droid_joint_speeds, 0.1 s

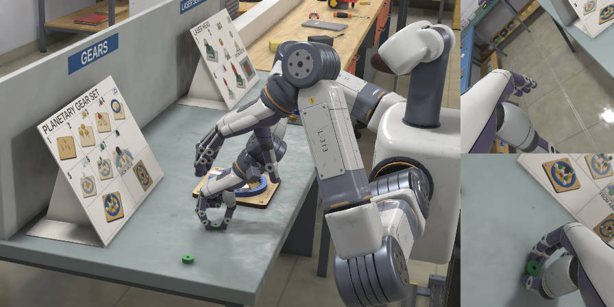R joints 109 15 -111 116 -119 71 -79, 477 38 15, 0 0 -100, 99 17 0, 19, tips 15 28 125, 24 63 126, 7 62 126, -10 40 66, -22 40 59. L joints 153 87 -88 107 100 -116 23, 322 457 339, 0 0 -100, -100 0 0, 96, tips 15 12 123, 21 -106 124, 4 -106 125, -13 -107 122, -28 -104 102. Torso joints 574. Camera 42 1581 828, 24 -90 -37, -96 -27 5

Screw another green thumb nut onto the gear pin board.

[0.02, 0.03, 0.01, 0.01, 0.03, 0.00, -0.02, 0.96, 0.004, 0.072, -0.018, -0.003, 0.005, -0.011, -0.004, -0.022, -0.020, 0.000, 0.000, -0.015, 0.000, 0.000, 0.000, 0.00, 0.00, 0.00, 0.00, 0.00, 0.00, 0.00, 0.00, 0.000, 0.000, 0.000, 0.000, 0.000, 0.000, 0.000, 0.000, 0.000, 0.000, 0.000, 0.000, 0.000, 0.000, 0.000, 0.000]
